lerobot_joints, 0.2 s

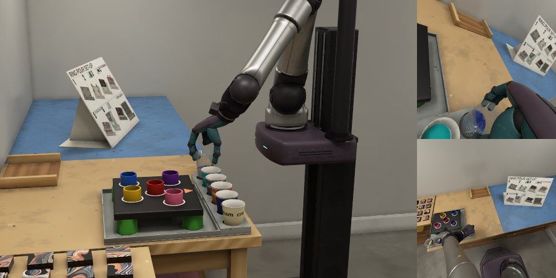R joints -84 26 -37 112 -28 54 113, 378 235 920, 0 -2 -100, 70 -71 2, 46, tips 15 14 124, 24 76 125, 6 76 125, -10 43 56, -22 42 51. Torso joints 629. Base. Camera 686 1822 1399, -19 -95 -25, -98 19 1
{"j1.pos": -84.2, "j2.pos": 26.2, "j3.pos": -37.0, "j4.pos": 112.0, "j5.pos": -27.7, "j6.pos": 54.3, "j7.pos": 112.7, "grip.pos": 48, "thumb_x.pos": 15.5, "thumb_y.pos": 14.3, "thumb_z.pos": 124.5, "index_x.pos": 23.9, "index_y.pos": 75.7, "index_z.pos": 125.4, "middle_x.pos": 6.5, "middle_y.pos": 75.9, "middle_z.pos": 125.0, "ring_x.pos": -10.1, "ring_y.pos": 43.2, "ring_z.pos": 55.7, "little_x.pos": -21.8, "little_y.pos": 41.6, "little_z.pos": 51.3, "t1.pos": 628.9, "forward.pos": 0.0, "left.pos": 0.0, "turn_left.pos": 0.0}

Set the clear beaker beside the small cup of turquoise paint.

{"j1.pos": -83.8, "j2.pos": 28.3, "j3.pos": -36.5, "j4.pos": 112.6, "j5.pos": -27.4, "j6.pos": 52.2, "j7.pos": 113.8, "grip.pos": 33, "thumb_x.pos": 16.3, "thumb_y.pos": 31.5, "thumb_z.pos": 122.2, "index_x.pos": 22.8, "index_y.pos": 66.9, "index_z.pos": 124.1, "middle_x.pos": 6.3, "middle_y.pos": 67.4, "middle_z.pos": 122.9, "ring_x.pos": -10.2, "ring_y.pos": 43.5, "ring_z.pos": 55.4, "little_x.pos": -21.2, "little_y.pos": 40.7, "little_z.pos": 52.1, "t1.pos": 629.0, "forward.pos": -0.1, "left.pos": -0.2, "turn_left.pos": 0.0}
